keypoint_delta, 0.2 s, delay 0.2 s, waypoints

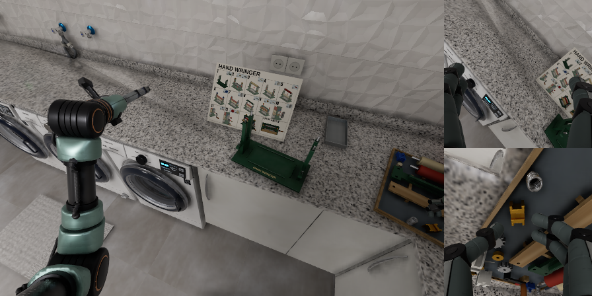R 723 673 267, 24 97 0, -2 0 100, 34, tips 0 -27 145, 12 25 146, -12 25 146. L -287 372 502, -7 49 87, 87 -40 29, 126, tips 0 75 145, 12 -74 147, -12 -74 147. Base. Head 0 49. Camera 757, 0 75 66, 100 0 0

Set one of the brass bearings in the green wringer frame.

R510540499501501507502500498t500500500i500500500m500500500 L500500501 B500500500 E499500
